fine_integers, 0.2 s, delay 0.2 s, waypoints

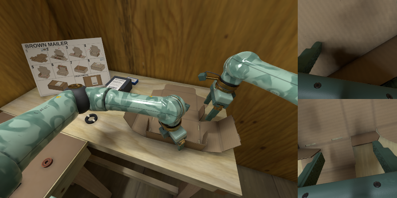R 557 -125 102, 0 14 -99, 100 0 0, 88. L 432 -1 16, 15 -15 -98, -70 -72 0, 90. Base. Head 16 42. Camera 152 23 481, 71 20 -67, 28 -96 0
55692,-12545,10197,-21463,-21541,-1524,8800,43233,-108,1638,28241,-11476,2965,8965,0,0,0,2802,7409

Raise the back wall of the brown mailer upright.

59428,-12510,8397,-21517,-21567,-1585,8801,43350,43,847,28098,-11361,2753,8967,5,-5,-5,2795,7411
